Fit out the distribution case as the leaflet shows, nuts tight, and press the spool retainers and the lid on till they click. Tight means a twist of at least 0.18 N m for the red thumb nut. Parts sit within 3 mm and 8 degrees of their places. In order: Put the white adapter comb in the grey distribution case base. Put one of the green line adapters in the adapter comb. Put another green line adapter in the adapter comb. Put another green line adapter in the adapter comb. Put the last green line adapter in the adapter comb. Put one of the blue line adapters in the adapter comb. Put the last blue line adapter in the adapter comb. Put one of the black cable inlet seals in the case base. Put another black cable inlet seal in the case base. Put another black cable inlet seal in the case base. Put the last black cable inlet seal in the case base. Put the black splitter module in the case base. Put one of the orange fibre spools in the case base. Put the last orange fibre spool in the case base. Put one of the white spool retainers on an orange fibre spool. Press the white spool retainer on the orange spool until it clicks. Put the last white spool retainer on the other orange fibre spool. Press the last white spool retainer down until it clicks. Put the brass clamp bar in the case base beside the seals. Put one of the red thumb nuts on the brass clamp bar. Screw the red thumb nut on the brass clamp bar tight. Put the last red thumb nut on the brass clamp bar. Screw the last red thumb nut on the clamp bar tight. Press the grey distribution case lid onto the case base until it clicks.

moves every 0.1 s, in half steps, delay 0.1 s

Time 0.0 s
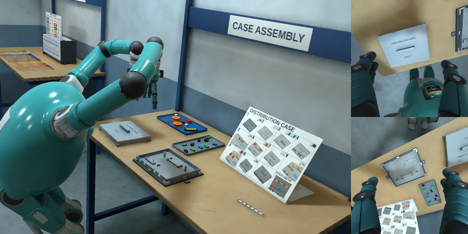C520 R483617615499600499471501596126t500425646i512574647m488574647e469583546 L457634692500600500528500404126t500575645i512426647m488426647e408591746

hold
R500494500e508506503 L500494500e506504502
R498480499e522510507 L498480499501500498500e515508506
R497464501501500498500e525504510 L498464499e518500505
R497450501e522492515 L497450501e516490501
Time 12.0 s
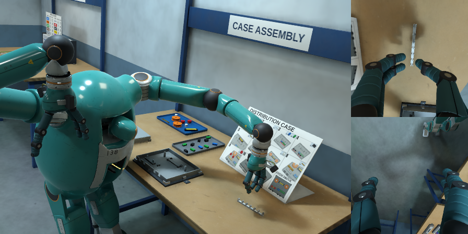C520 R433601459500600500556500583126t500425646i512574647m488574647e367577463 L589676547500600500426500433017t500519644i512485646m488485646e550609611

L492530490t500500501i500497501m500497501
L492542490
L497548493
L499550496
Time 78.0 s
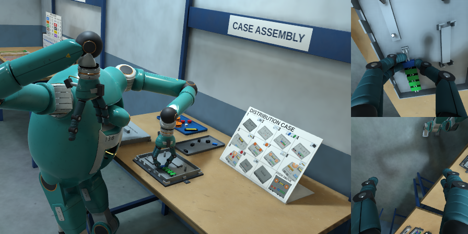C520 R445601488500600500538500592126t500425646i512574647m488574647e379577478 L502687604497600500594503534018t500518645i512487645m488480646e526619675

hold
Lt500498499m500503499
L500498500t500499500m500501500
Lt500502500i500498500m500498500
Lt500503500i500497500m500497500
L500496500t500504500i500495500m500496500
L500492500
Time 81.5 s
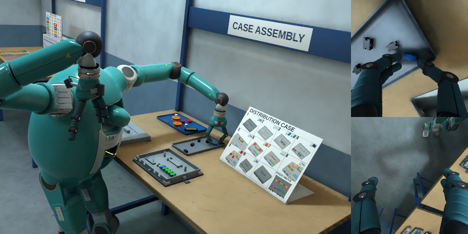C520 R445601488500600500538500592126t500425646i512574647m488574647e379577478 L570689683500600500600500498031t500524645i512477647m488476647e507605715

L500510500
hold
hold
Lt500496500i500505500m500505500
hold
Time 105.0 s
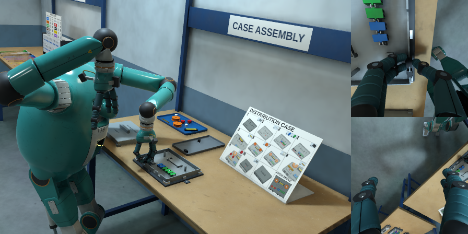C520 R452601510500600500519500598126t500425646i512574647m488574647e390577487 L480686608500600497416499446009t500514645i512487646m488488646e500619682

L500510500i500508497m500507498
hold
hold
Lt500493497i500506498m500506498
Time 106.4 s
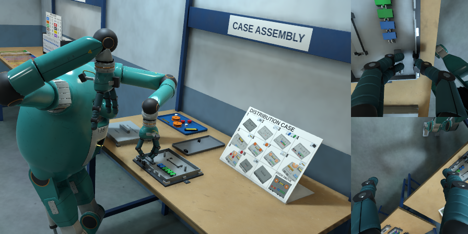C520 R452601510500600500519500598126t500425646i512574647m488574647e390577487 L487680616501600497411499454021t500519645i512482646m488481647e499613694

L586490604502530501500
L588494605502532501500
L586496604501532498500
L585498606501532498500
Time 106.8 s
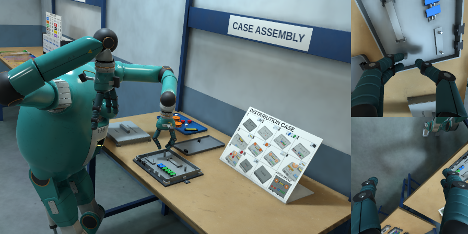C520 R452601510500600500519500598126t500425646i512574647m488574647e390577487 L503678635499600498404499472022t500520645i512481646m488481647e494609710

L585500606503532500500
L586502604503532500500
L586502604501530498500
L585504606501530498500
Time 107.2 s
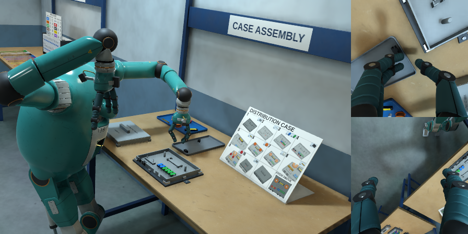C520 R452601510500600500519500598126t500425646i512574647m488574647e389577487 L525678660499600499400499498022t500520645i512481646m488481647e486606726

L586506604501532498500e489494516
L584512600501532498500
L577514593502528497500
L556518571502522497500
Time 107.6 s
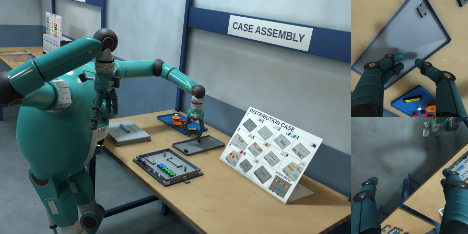C520 R452601510500600500519500598126t500425646i512574647m488574647e390577487 L543680683500600499402500520022t500520645i512481646m488481647e484607728

L535518544501514498500
L518512520
L505504503503502500500
hold
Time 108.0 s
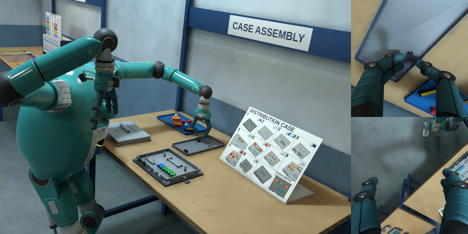C520 R452601510500600500519500598126t500425646i512574647m488574647e390577487 L550683691500600499404500528022t500520645i512481646m488481647e485609727

hold
L502502501500494497500
L506504502497486493500
L508506503498476489500
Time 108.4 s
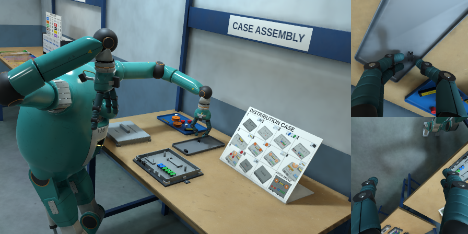C520 R452601510500600500519500598126t500425646i512574647m488574647e390577487 L550683691501600500404501527022t500520645i512481646m488481647e485609727

L509506501499468487500
L509510501499468487500
L509512501498474489500
L506514502497484493500
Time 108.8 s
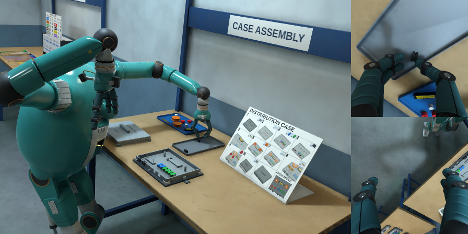C520 R452601510500600500519500598126t500425646i512574647m488574647e390577487 L552685691511599500401511504022t500520645i512481646m488481647e483609729

L503514502
L504510501
L509506497
L513506495
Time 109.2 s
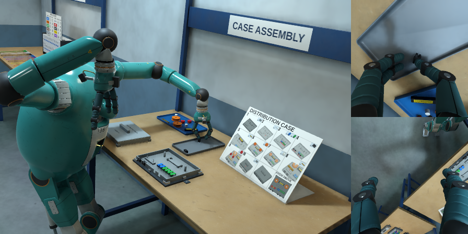C520 R451601510500600500519500598126t500425646i512574647m488574647e390577487 L553687691512599500401512499021t500519645i512481646m488481647e484610728

L518506495t500502501
L516506494
L512502496
L507492497500494500500
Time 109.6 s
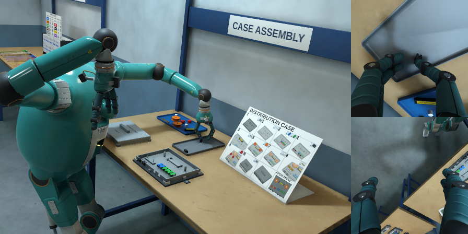C520 R452601510500600500519500598126t500425646i512574647m488574647e390577487 L557687690512599500401512499022t500520645i512481646m488481647e486611726

L503480500500482500500
L501476498500458500500
L497484498500434503500
L497494498500424503500t500499500
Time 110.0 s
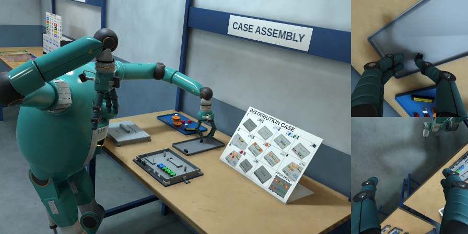C520 R452600510500600500519500598126t500425646i512574647m488574647e390577487 L557683690511599502404512476023t500521646i512481646m488481647e487610725

L497498500499422502500
L497498500498422503500
L497498498498422503500e509494484
L497498498499424502500
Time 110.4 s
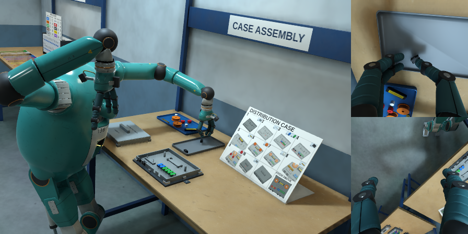C520 R452601510500600500519500598126t500425646i512574647m488574647e390577487 L556683690507600506427509432022t500520646i512481646m488481647e488610723

L497498500497424500500
L496500499494424501500
L497500500497422500500
L497500500497422500500
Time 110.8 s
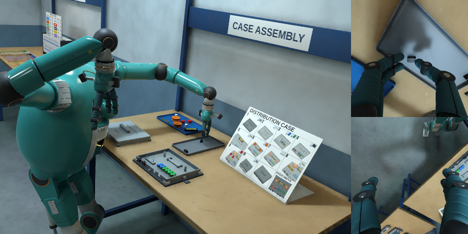C520 R452601510500600500519500598126t500425646i512574647m488574647e390577487 L555682690501600506476507403022t500520646i512481646m488481647e489609721

L497500500496422499500
L496500502497422498500
L497500500497422498500
L496500499497424498500
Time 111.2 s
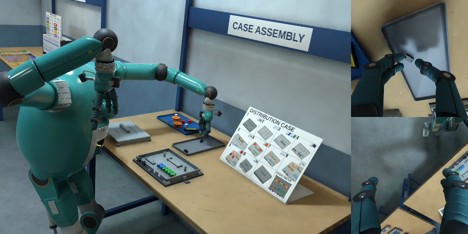C520 R452601510500600500519500598126t500425646i512574647m488574647e390577487 L555682690498600504540504409022t500520646i512481646m488481647e489610721

L496502499497422498500
L496502499498422499500
L496502502500426497500
L497504500500438497500
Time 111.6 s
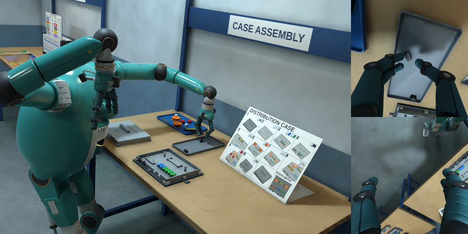C520 R452601510500600500519500598126t500425646i512574647m488574647e390577487 L554682690498600501580502440022t500520646i512481646m488481647e488610722

L497506500500454497500
L498504499498474499500
hold
hold
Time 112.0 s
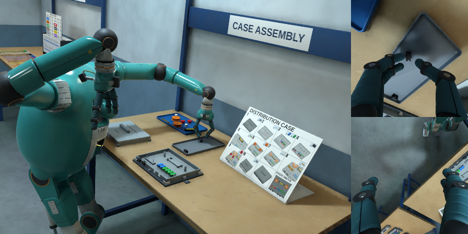C520 R452601510500600500519500598126t500425646i512574647m488574647e390577487 L553683690500600500596500471022t500520646i512481646m488481647e487610723

hold
L500506500500498500500
L499514502
L497524500501496498500
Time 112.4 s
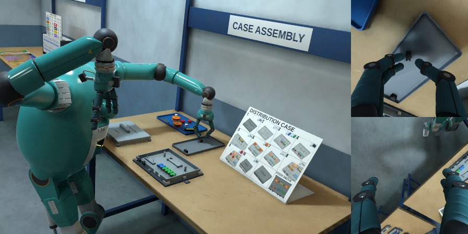C520 R452601510500600500519500598126t500425646i512574647m488574647e390577487 L553684690500600500596500473022t500520646i512481646m488481647e487611723

L497532500501496498500
L498528499
L500518500
hold
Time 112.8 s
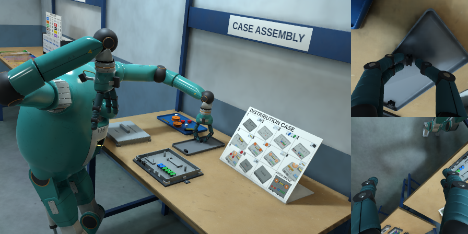C520 R452601510500600500519500598126t500425646i512574647m488574647e390577487 L553690690500600500597500475022t500520646i512481646m488481647e487613723

L500504500
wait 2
Lt500495500i500504500m500505500
Li500505500
Lt500494500m500505500
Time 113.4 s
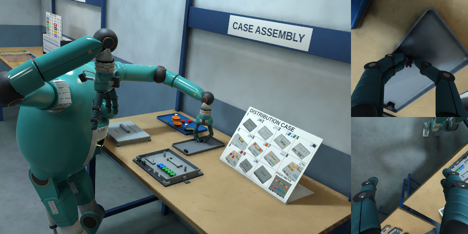C520 R452601510500600500519500598126t500425646i512574647m488574647e390577487 L553690690500600500597500474018t500518646i512483647m488483647e487614723

Lt500494500i500505500m500506500
Lt500494500i500505500m500505500
Lt500498499i500501499m500501499
Lt500495497i500503498m500504498
Lt500491496i500506497m500507497
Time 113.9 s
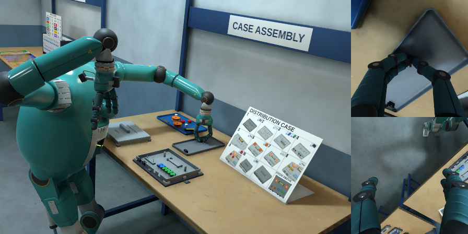C520 R452601510500600500519500598126t500425646i512574647m488574647e390577487 L553690690500600500597500474011t500514646i512486647m488486647e487614723

L500496500t500490495i500507497m500508497
L498478496500498500500
L491460484500496500500i500508498m500508497
L473458452500488500500e499470504
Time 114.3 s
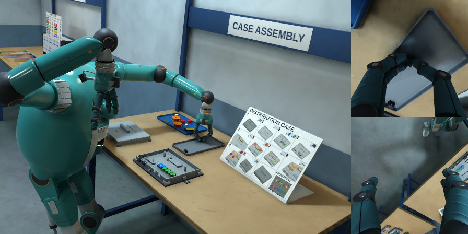C520 R452601510500600500519500598126t500425646i512574647m488574647e390577487 L553687689500600500597500476009t500513645i512486646m488487647e487611723

L451464417500478500500
L437472398500474500500
L436480392500472500500
L436486389499470502500
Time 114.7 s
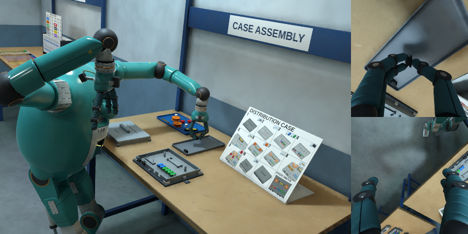C520 R452601510500600500519500598126t500425646i512574647m488574647e390577487 L542680672501600501600499491009t500513645i512487647m488487647e488607722

L433492390499470502500
L434492388499470502500
L433496390499470502500
L434496388499470502500e528502432
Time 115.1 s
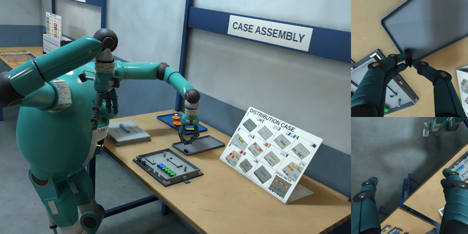C520 R452601510500600500519500598126t500425646i512574647m488574647e390577487 L527678648500600501599500513009t500513645i512487647m488487647e494608712

L434498388500470500500
L436500389500472500500
L433504390499472502500
L436504389499470502500
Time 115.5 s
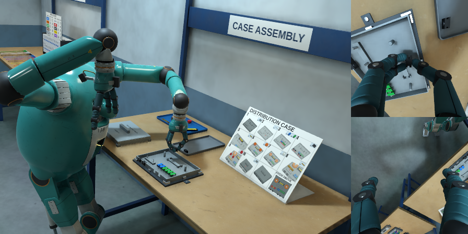C520 R452601510500600500519500598126t500425646i512574647m488574647e390577487 L514678626500600501595500531009t500513645i512487647m488487647e498609699

L434506388499470502500
L436510392500472500500
L443514404500474500500
L457518429497480500500
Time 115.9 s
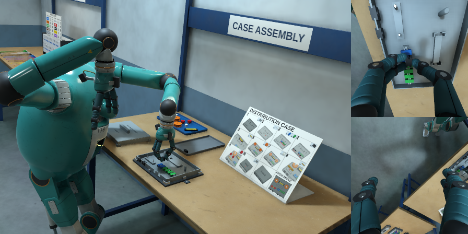C520 R452601510500600500519500598126t500425646i512574647m488574647e390577487 L500679603499600501586500551009t500513645i512487647m488487647e500613677

L473518454497488500500
L489512480
L496504495
hold
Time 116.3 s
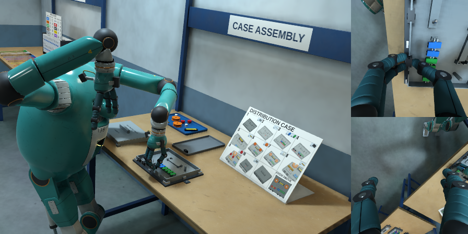C520 R452601510500600500519500598126t500425646i512574647m488574647e390577487 L493682592499600500580501560009t500513645i512487647m488487647e499616666

hold
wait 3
L503502500502496501500
L503504500502494504500
L503512500
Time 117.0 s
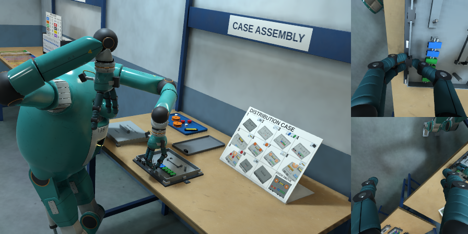C520 R452601510500600500519500598126t500425646i512574647m488574647e389577487 L493683592497600501579501561009t500513645i512487647m488487647e499616666

L500520500
L500522500
L500518500
L500510500
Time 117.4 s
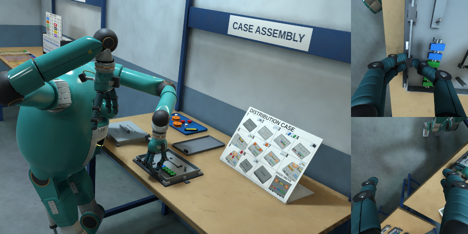C520 R452601510500600500519500598126t500425646i512574647m488574647e389577487 L493687592497600501579502562009t500513645i512487647m488487647e498619666

hold
Lt500492497i500508496
hold
Lt500494498i500506498m500506498
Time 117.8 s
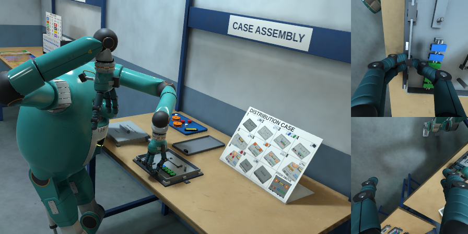C520 R452601510500600500519500598126t500425646i512574647m488574647e389577487 L493687592497600501579502562009t500513645i512487646m488487647e498619666

Lt500498499i500502499m500502499
L500498500t500501500i500499501m500499500
Lt500502500i500498500m500498500
Lt500503500i500496500m500496500
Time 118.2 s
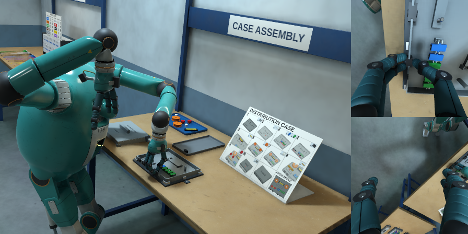C520 R452601510500600500519500598126t500425646i512574647m488574647e389577487 L493687592497600501579502562012t500515645i512486647m488486647e498619666

L500496500t500504500i500495500m500495500
L502490501m500496500
L502474504499504502500t500503500
L506460509499514502500
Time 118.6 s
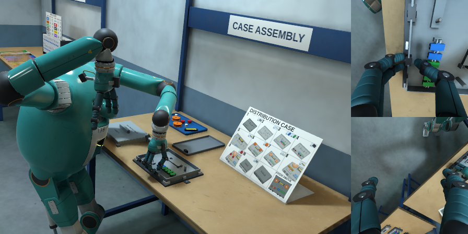C520 R452601510500600500519500598126t500425646i512574647m488574647e390577487 L494684592497600501579502561021t500519646i512481647m488481647e499617666

L516460526500540500500
L527470546500564503500
L533478555500578503500
L534484556499582502500
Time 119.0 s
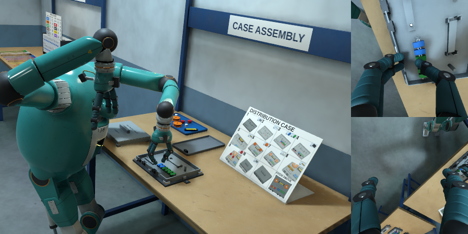C520 R452601510500600500519500598126t500425646i512574647m488574647e389577487 L499677600496600502597503523022t500520645i512481647m488481647e500612674

L534488556499584502500
L534490556500584503500
L536492557502584504500
L536494557502584504500
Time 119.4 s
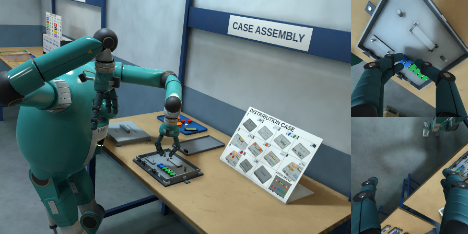C520 R452601510500600500519500598126t500425646i512574647m488574647e389577487 L505675611496600503595505469022t500520645i512481647m488481647e500610682

L534496556500584503500
L534498556502584501500
L534500556502582501500
L533500557503582502500
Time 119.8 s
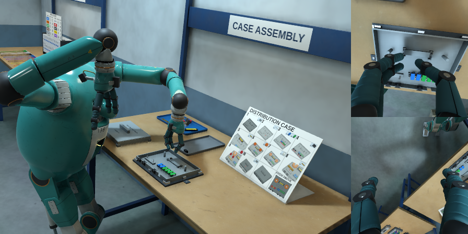C520 R452601510500600500519500598126t500425646i512574647m488574647e389577487 L514674625498600506552507415022t500520645i512481647m488481647e499608694

L533500557503584502500
L534500556502584501500e490484539
L536502557503584500500
L534502556503584500500
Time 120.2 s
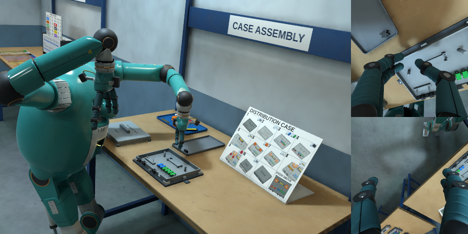C520 R452600510500600500519500598126t500425646i512574647m488574647e389577487 L522674637502600508493509401022t500520645i512481647m488481647e497606703

L533506557504584501500
L534506556503584500500
L533510555503582500500
L528512551503574500500
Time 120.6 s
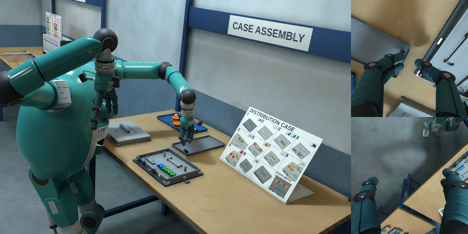C520 R452601510500600500519500598126t500425646i512574647m488574647e389577487 L529676649507599508437510423022t500520645i512481647m488481647e494605712

L523516538501558498500
L516516526501538498500
L508510513501518498500
L502504504500506500500
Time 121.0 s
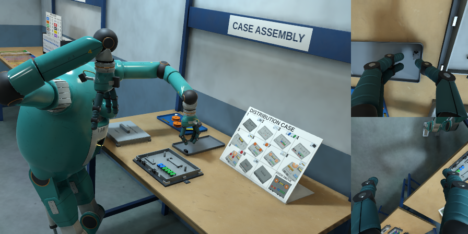C520 R452601510500600500519500598126t500425646i512574647m488574647e389577487 L533679655510599506417512446022t500520645i512481647m488481647e491606716

hold
hold
L499506502503500500500
L498516503503502500500
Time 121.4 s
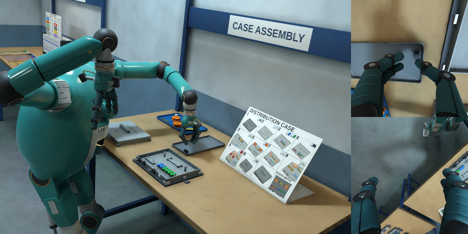C520 R452601510500600500519500598126t500425646i512574647m488574647e389577487 L533680655510599506416512447022t500520645i512481647m488481647e491606716

L496526502
L498532503
L499530502
L500522500
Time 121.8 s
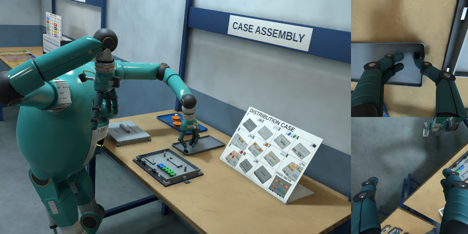C520 R452601510500600500519500598126t500425646i512574647m488574647e389577487 L532685656510599507416512448022t500520645i512481647m488481647e492608716

L506510502
L511504505
L515502510t500501500
L518502513
